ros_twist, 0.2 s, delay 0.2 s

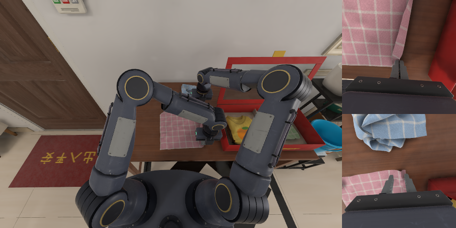R 550 -169 40, 4 0 -100, 0 -100 0, 30. L 313 -170 22, 0 0 -100, 1 -100 0, 2. Base. Head 0 54. Camera 46 -1 650, 58 0 -81, 0 -100 0

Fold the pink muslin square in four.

right_twist: {linear: {x: -0.037, y: 0.119, z: 0.018}, angular: {x: 0.01, y: 0.03, z: -0.58}}
right_gripper: {position: 0.030}
left_twist: {linear: {x: 0.000, y: 0.000, z: 0.000}, angular: {x: 0.00, y: 0.00, z: 0.00}}
left_gripper: {position: 0.000}
cmd_vel: {linear: {x: 0.000, y: 0.000}, angular: {z: 0.00}}
head: {pan: 0.00, tilt: 0.00}
